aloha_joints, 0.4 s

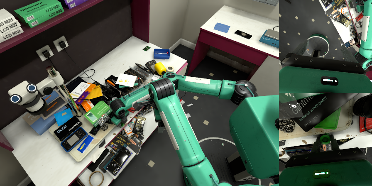R joints 81 28 -76 59 78 -95 75, 763 -251 103, 0 0 -100, -70 -71 0, 31. L joints 111 -2 -74 65 -76 112 -108, 569 -101 424, 0 0 -100, 0 -100 0, 110. Torso joints 454. Camera 663 243 1089, -3 -60 -80, -100 9 -3
[1.940, -0.031, -1.289, 1.128, -1.334, 1.959, -1.884, 1.00, 1.416, 0.483, -1.321, 1.033, 1.359, -1.650, 1.305, 0.29, 0.454]

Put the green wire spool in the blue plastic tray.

[1.940, -0.030, -1.289, 1.129, -1.334, 1.959, -1.883, 1.00, 1.443, 0.488, -1.306, 1.042, 1.367, -1.687, 1.307, 0.00, 0.454]
